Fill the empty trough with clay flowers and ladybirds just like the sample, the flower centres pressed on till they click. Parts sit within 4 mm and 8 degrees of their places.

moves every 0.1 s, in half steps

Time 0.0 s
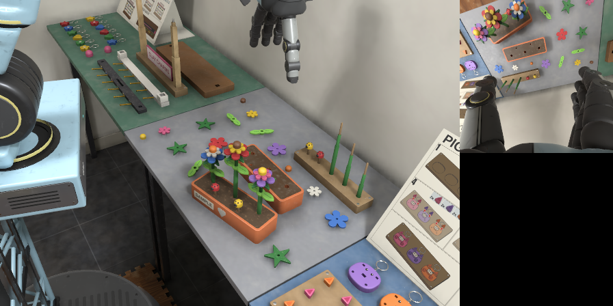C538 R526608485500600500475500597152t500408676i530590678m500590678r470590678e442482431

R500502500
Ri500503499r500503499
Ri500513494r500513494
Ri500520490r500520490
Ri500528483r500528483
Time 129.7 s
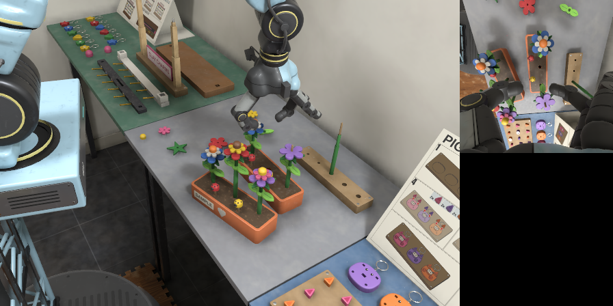C538 R518643468500599511590495543045t500465658i530624658m500533660r470619662e450487436

R418528566496514501500m500496500
R418528568496514501500m500495500
R418528566496514501500t500502501
R419528566496514501500t500502500m500499499
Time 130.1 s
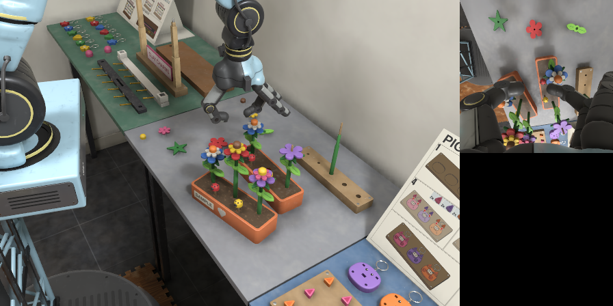C538 R501649482501600508594496533038t500467658i530624658m500528660r470619662e444486445

R419528566496514501500t500504499i500500499m500497498r500504496
R418528566496514501500t500502500i500501499m500499500r500506495
R418528566498514501500t500501500m500499500
R418528566498514501500t500502499i500501499m500496499r500503497
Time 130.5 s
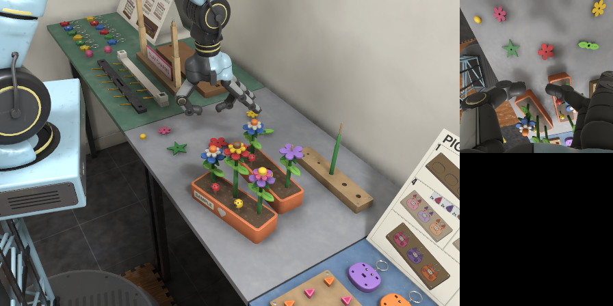C538 R486654495501600505597497524034t500469657i530621660m500527659r470621661e438487457

R419528566496512501500t500501500i500504496m500501500r500502498
R420528568496514501500m500502501r500502498
R420528568499514502500r500505496
R421534565499514502500
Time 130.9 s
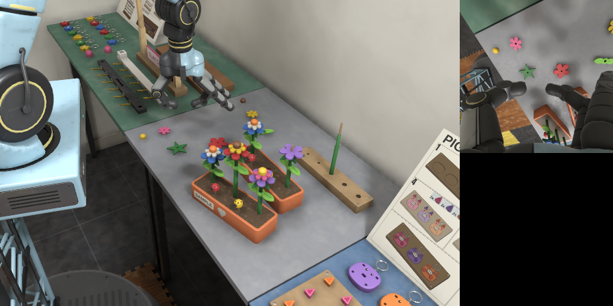C538 R468660509501600502599498514034t500470657i530621660m500527660r470621660e431490470

R426544560496512501500r500502498
R436562552498510501500
R449576540499508502500
R471578523501506502500
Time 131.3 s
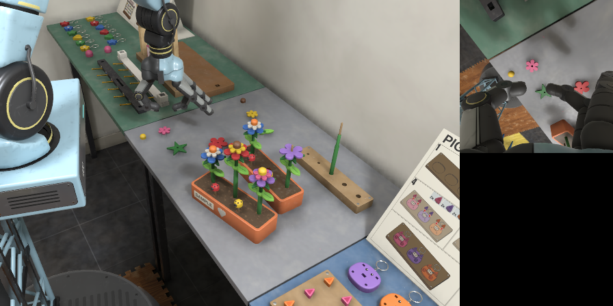C538 R453672522500600500600500504034t500470657i530621660m500528660r470624657e426498487

R484570511
R494550502
R500532500
hold
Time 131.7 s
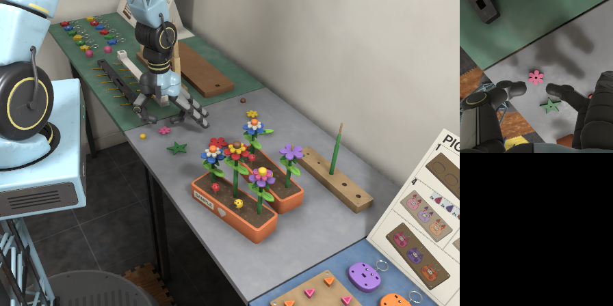C538 R451684524500600500600500503034t500470657i530621660m500528660r470624657e431506495

R500506500500500500500
hold
hold
R500516500
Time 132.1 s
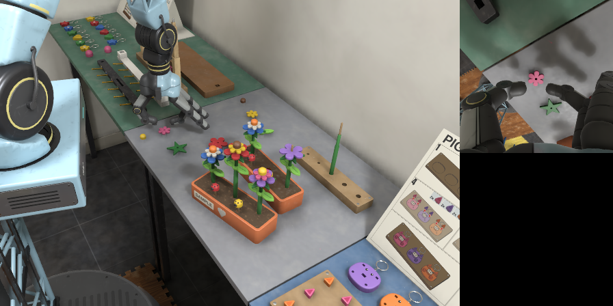C538 R450684524500600500600500503034t500470657i530621660m500528660r470624657e431506496

R501530502
R501534504500502500500
R501528502t500502500i500503497m500498500
R498516501t500505500m500495500
